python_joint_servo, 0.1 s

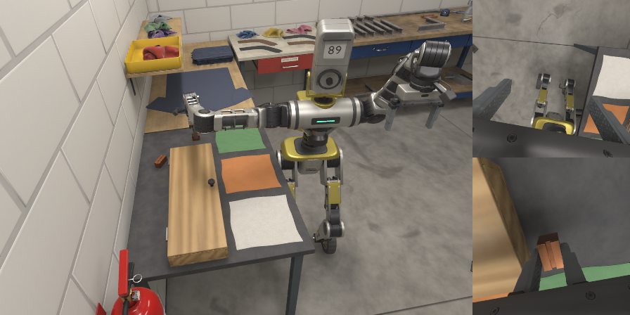R joints 114 65 74 99 -99 -83 -83, -126 -593 912, 0 0 -100, -99 -14 0, 28. L joints 151 5 -140 42 -24 115 -156, 444 138 1288, 0 0 -100, 0 -100 0, 110. Torso joints 352. Base. Camera 1197 -352 1793, -78 -2 -62, 1 100 -5
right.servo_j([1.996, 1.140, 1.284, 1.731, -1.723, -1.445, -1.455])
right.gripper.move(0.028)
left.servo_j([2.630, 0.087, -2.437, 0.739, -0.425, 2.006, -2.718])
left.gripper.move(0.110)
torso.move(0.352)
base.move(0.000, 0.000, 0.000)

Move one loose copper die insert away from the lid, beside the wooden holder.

right.servo_j([2.008, 1.161, 1.386, 1.732, -1.702, -1.330, -1.461])
right.gripper.move(0.000)
left.servo_j([2.631, 0.088, -2.438, 0.741, -0.426, 2.005, -2.718])
